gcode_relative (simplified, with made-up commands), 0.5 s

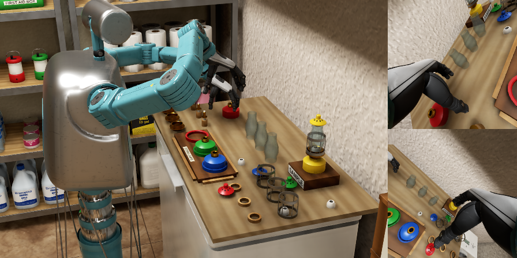R 445 -193 347, 0 0 -100, 100 0 0, 96, tips 15 -12 123, 21 106 124, 4 106 125. L 558 155 121, 0 0 -100, -89 45 0, 84, tips 15 2 125, 21 -96 126, 4 -97 125. Base. Camera -38 -1675 957, 22 87 -44, 97 -26 -2

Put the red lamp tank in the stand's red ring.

T2 G91 G1 X58.8 Y90.4 Z-11.5 A-0.1 B0.1 C0.4 S84.8
